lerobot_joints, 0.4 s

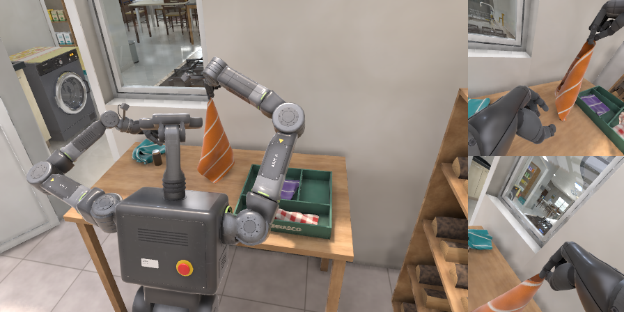R joints 153 18 -92 77 91 -68 44, 608 21 1127, 31 12 -94, 87 36 33, 0, tips 8 51 119, 19 41 121, 7 45 63, -10 43 56, -22 42 51. L joints 121 73 -78 105 128 -59 33, 514 213 971, -21 -74 -64, -96 28 0, 17, tips 15 -24 125, 15 -70 125, 6 -43 75, -10 -40 66, -22 -39 60. Torso joints 91. Base. Camera -551 -347 1605, 82 21 -53, 20 -98 -6
{"right_j1.pos": 153.0, "right_j2.pos": 18.1, "right_j3.pos": -91.7, "right_j4.pos": 77.3, "right_j5.pos": 91.3, "right_j6.pos": -67.5, "right_j7.pos": 44.4, "right_grip.pos": 0, "right_thumb_x.pos": 7.7, "right_thumb_y.pos": 50.8, "right_thumb_z.pos": 119.3, "right_index_x.pos": 18.6, "right_index_y.pos": 40.7, "right_index_z.pos": 120.7, "right_middle_x.pos": 6.5, "right_middle_y.pos": 45.1, "right_middle_z.pos": 62.6, "right_ring_x.pos": -9.8, "right_ring_y.pos": 42.7, "right_ring_z.pos": 55.7, "right_little_x.pos": -21.9, "right_little_y.pos": 41.8, "right_little_z.pos": 50.9, "left_j1.pos": 120.6, "left_j2.pos": 73.2, "left_j3.pos": -77.6, "left_j4.pos": 104.7, "left_j5.pos": 127.7, "left_j6.pos": -59.1, "left_j7.pos": 32.8, "left_grip.pos": 18, "left_thumb_x.pos": 14.7, "left_thumb_y.pos": -24.4, "left_thumb_z.pos": 124.8, "left_index_x.pos": 15.4, "left_index_y.pos": -69.5, "left_index_z.pos": 125.1, "left_middle_x.pos": 6.0, "left_middle_y.pos": -43.3, "left_middle_z.pos": 74.5, "left_ring_x.pos": -9.6, "left_ring_y.pos": -39.9, "left_ring_z.pos": 65.7, "left_little_x.pos": -21.7, "left_little_y.pos": -38.7, "left_little_z.pos": 59.9, "t1.pos": 91.3, "forward.pos": 0.0, "left.pos": 0.0, "turn_left.pos": 0.0}

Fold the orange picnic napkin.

{"right_j1.pos": 155.3, "right_j2.pos": 19.0, "right_j3.pos": -87.0, "right_j4.pos": 77.0, "right_j5.pos": 90.0, "right_j6.pos": -75.4, "right_j7.pos": 46.1, "right_grip.pos": 0, "right_thumb_x.pos": 16.6, "right_thumb_y.pos": 57.7, "right_thumb_z.pos": 117.1, "right_index_x.pos": 20.2, "right_index_y.pos": 34.7, "right_index_z.pos": 117.5, "right_middle_x.pos": 6.5, "right_middle_y.pos": 44.7, "right_middle_z.pos": 63.2, "right_ring_x.pos": -9.9, "right_ring_y.pos": 42.9, "right_ring_z.pos": 55.3, "right_little_x.pos": -21.4, "right_little_y.pos": 41.5, "right_little_z.pos": 51.5, "left_j1.pos": 120.6, "left_j2.pos": 73.2, "left_j3.pos": -77.6, "left_j4.pos": 104.6, "left_j5.pos": 127.7, "left_j6.pos": -59.2, "left_j7.pos": 32.8, "left_grip.pos": 18, "left_thumb_x.pos": 14.9, "left_thumb_y.pos": -24.3, "left_thumb_z.pos": 124.7, "left_index_x.pos": 15.2, "left_index_y.pos": -69.7, "left_index_z.pos": 125.0, "left_middle_x.pos": 5.8, "left_middle_y.pos": -43.3, "left_middle_z.pos": 73.8, "left_ring_x.pos": -9.6, "left_ring_y.pos": -40.4, "left_ring_z.pos": 66.0, "left_little_x.pos": -21.5, "left_little_y.pos": -38.6, "left_little_z.pos": 59.9, "t1.pos": 91.0, "forward.pos": 0.2, "left.pos": 0.0, "turn_left.pos": 0.0}
